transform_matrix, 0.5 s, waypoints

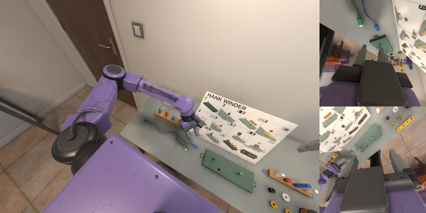R 381 -332 383, 0 0 -100, -48 -88 0, 94. L 381 -12 134, -21 -51 -83, 81 -57 15, 36. Base. Camera 112 36 713, 48 30 -82, 53 -85 0
right matrix: 0.875 -0.484 0.000 0.381 -0.484 -0.875 0.003 -0.332 -0.002 -0.002 -1.000 0.383; gripper: 0.094
left matrix: 0.554 0.806 -0.210 0.381 0.639 -0.573 -0.514 -0.012 -0.534 0.151 -0.832 0.134; gripper: 0.036
base: 0.000 0.000 0.000

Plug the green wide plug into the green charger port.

right matrix: 0.875 -0.484 0.000 0.380 -0.484 -0.875 0.001 -0.330 0.000 -0.001 -1.000 0.384
left matrix: 0.244 0.921 -0.304 0.342 0.584 -0.390 -0.712 0.005 -0.774 -0.004 -0.633 0.048
